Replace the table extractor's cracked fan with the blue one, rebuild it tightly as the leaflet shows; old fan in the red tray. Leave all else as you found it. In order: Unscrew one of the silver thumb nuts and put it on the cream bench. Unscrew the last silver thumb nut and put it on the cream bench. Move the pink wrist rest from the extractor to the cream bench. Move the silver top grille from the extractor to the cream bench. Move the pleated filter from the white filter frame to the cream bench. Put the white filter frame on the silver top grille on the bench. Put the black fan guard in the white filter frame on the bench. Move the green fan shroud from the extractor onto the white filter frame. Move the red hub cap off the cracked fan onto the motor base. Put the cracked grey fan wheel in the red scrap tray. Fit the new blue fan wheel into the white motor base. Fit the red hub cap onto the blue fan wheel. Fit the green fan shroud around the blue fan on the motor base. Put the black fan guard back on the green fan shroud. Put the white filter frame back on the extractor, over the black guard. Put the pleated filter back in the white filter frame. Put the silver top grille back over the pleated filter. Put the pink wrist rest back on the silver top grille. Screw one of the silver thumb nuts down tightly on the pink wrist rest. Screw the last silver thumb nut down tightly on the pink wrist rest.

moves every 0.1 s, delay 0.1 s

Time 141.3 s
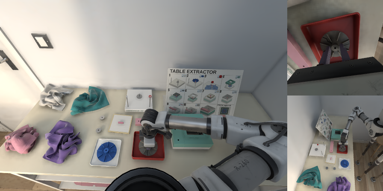C545 R508660324500600500498500400029e584572285 E502546

R500473499
R495474499500498500500
R489478498500497500505
R476485495499496500500
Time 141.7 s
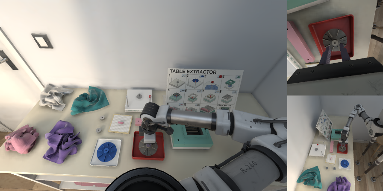C545 R507650324500600500499500400029e584566284 E502546

R464491493499495500500
R455497492500494500500e475509546
R451500491500494500500
R449502490500493500500
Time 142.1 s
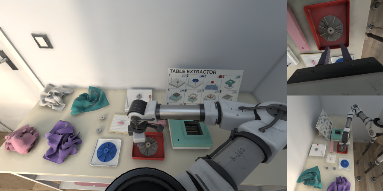C545 R494646322500600500506500400034e578566297 E502546

R450503490500493500500
R450503490500493501500
R450503490500494501500
R452505491500494500500
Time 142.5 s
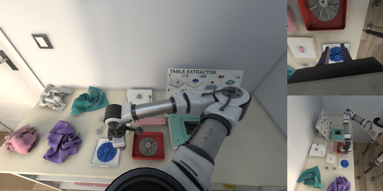C545 R473647318500600500515500401034e561570317 E502546

R457507492500495500500
R469510494
R481511496500499501500
R492507498
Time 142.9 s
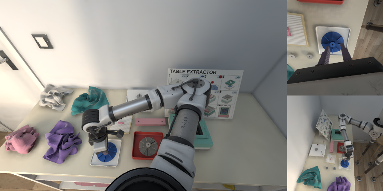C545 R456650314500600500522500402034e543574330 E502546

hold
R500500500
hold
R500501501
R500505507
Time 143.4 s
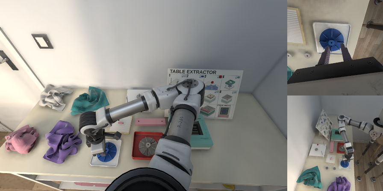C545 R453652314500600500522500402034e540576331 E502546

R500510511
R500517509
R500522504501500500500
R500520501
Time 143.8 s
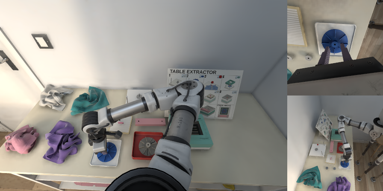C545 R453657317500600500522500402034e540577331 E502546

R500514500
hold
R500502500
hold
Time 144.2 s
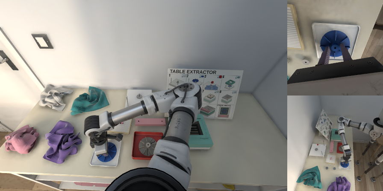C545 R453662318500600501522501403034e539581331 E502546

R500500500500501500477
hold
hold
hold
hold
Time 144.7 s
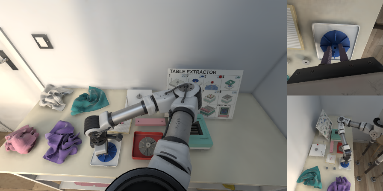C545 R453662317500600501521501402022e539581331 E502546

hold
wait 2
R500490500e503498499
R501480502
R504473509
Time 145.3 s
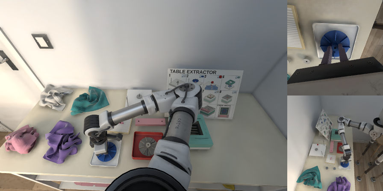C545 R453660317499600501521501402022e540581331 E502546

R508472519500501500500
R513471531500503500500
R518471541500504499500
R520473546500504499500
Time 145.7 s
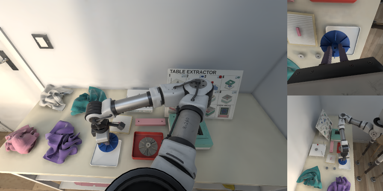C545 R457648327499600501519501402022e545574329 E502546

R520475548500503500500
R521476548500503500500
R521476549500504500500e510493492
R521477549500504500500
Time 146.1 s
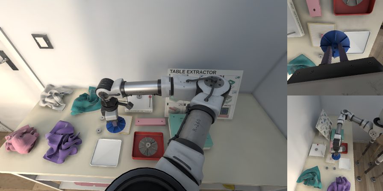C545 R466637346500600500514500401022e552567324 E502546

R521479550500504500500
R522480550501503499500
R522482550501503499500
R522484551501503500500
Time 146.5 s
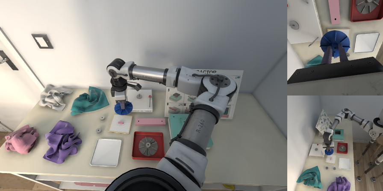C545 R475628366500600500509500400022e554564322 E502546

R522488552500504500500
R523493553500504500500
R523499552501504499500
R521510549501503499500
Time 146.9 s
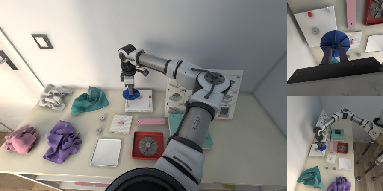C545 R484624387499600500504500400022e551564324 E502546

R519522545501503499500
R517534540501503500500
R514540533501503500500
R509539521
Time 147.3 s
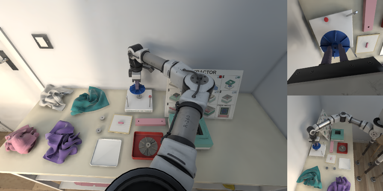C545 R492633405500600500499500400022e543569329 E502546

R504532510
R501519504
hold
R499501500500500500500
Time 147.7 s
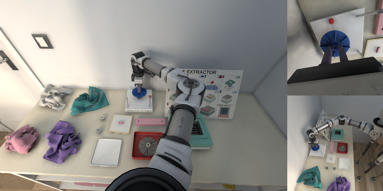C545 R494644409500600501498501400022e540576331 E502546

hold
hold
R499504499
R499508499
R500512499
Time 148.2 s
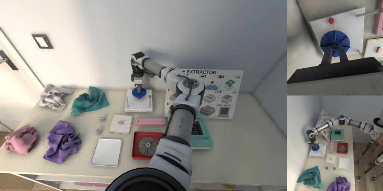C545 R494644409500600501498501400022e540576331 E502546

R500511500
R500507500
hold
R500500500
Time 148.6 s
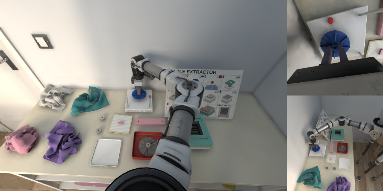C545 R494648409500600500498500400021e539578331 E502546

hold
R500501500
R500506500
R500511500
R500513500
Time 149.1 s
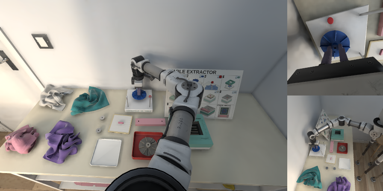C545 R494650409500600500498500400021e539579332 E502546

R500511500499500500510
R500506500499500500508
hold
hold
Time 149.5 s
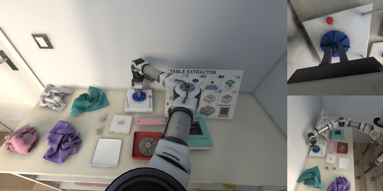C545 R494653409500600500498500400024e538581332 E502546

R500500500
hold
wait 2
R500492500
R501484500
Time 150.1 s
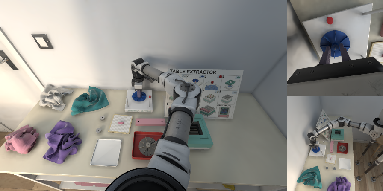C545 R494653409500600500498500400030e538581332 E502546

R504478500
R509479499
R519487499
R528498498
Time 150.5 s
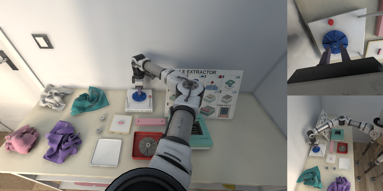C545 R496645408500600500498500400030e542576330 E502546

R536508498
R537512498501500500500
R528515499
R515516499
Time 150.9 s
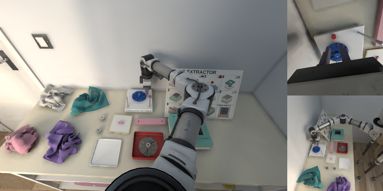C545 R509647408500600500498500400030e548577327 E502546

R505511500
hold
R500500500
hold
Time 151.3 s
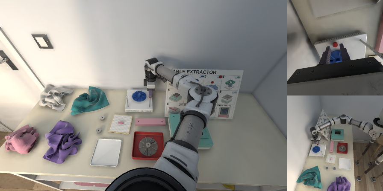C545 R513652408500600501498501400030e549579326 E502546

R500501500
R500505500
R500509500
R499513500
R499514500
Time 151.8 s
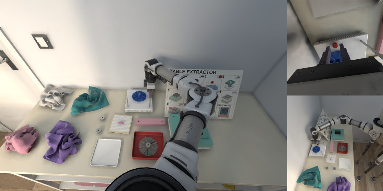C545 R513654408501600501498501400030e549581326 E502546

R500510500
hold
hold
R500500500500500500479
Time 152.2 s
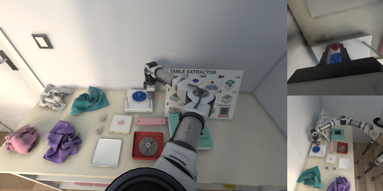C545 R513658408500600501498501400030e549582326 E502546

hold
hold
hold
hold
hold
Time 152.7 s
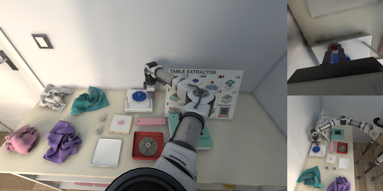C545 R513658408500600501498501400017e549582326 E502546

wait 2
R500495500
R500488500
R497475500
R492466500
R483470501
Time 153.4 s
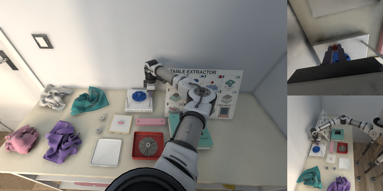C545 R513653407500600501498501400017e549580326 E502546

R474482502
R465493502
R462497502
R471504502
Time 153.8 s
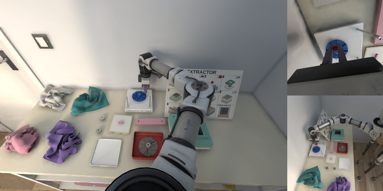C545 R503644408500600500498500400017e545575329 E502546

R483509501
R493509500
hold
hold
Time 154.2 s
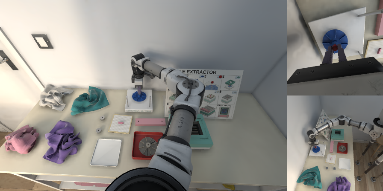C545 R494646409500600501498501400017e540577331 E502546

hold
R500506500
R500510500
R500512500
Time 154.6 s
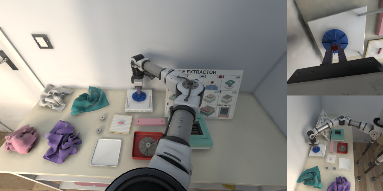C545 R494648409500600501498501400017e540577331 E502546

R500509500
R500509500
R500508500
R500509500
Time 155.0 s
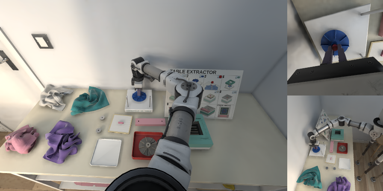C545 R494652409500600501498501400017e539579332 E502546

R500509500
R501510500
R501510500499501500500
hold
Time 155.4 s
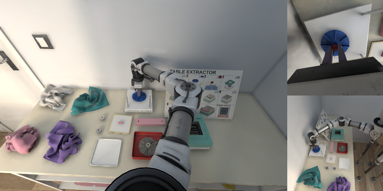C545 R494652409500600501498501400017e539580332 E502546

hold
R500504500
R500499499
R501498499
hold
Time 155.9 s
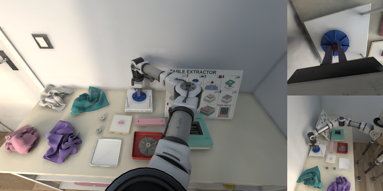C545 R494652408500600500498500400017e539579331 E502546

hold
R500498500500500500511
hold
hold
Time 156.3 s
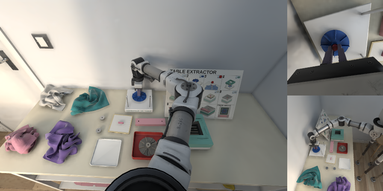C545 R494652409500600501498501400017e539579331 E502546

hold
hold
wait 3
R501492500
R501482499500501500500
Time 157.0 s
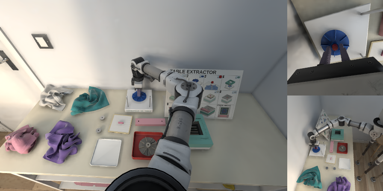C545 R494651409500600501498501400028e539579332 E502546

R504468496500509500500
R508460490500519500500
R518459480500525500500e527479485
R526465469499527500540
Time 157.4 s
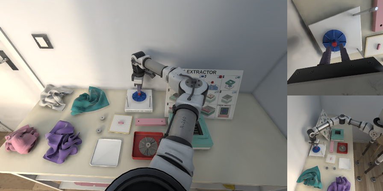C545 R495640407500600501485501401028e543573330 E502546

R532475461499528500540
R535482457499529500540
R537490455499529500540
R538494454499529500540
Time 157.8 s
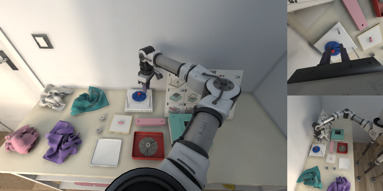C545 R507629392500600501448501414028e559566318 E502546

R538500453499529500540
R537504453500529500534
R537509454499529500500
R537512455499529500500
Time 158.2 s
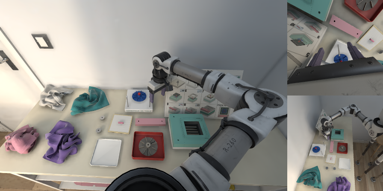C545 R523628373501600501419501442082e575562300 E502546

R536516455499529500500
R535519456500529500500e522506449
R534522457500527500500
R532523460499523500500
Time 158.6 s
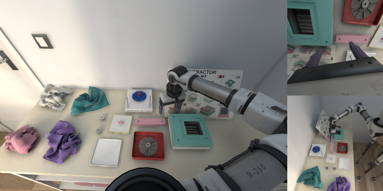C545 R538634355501600501402501480087e585562280 E502546

R524521470499514500500
R515518481500506500500
R507511492
hold
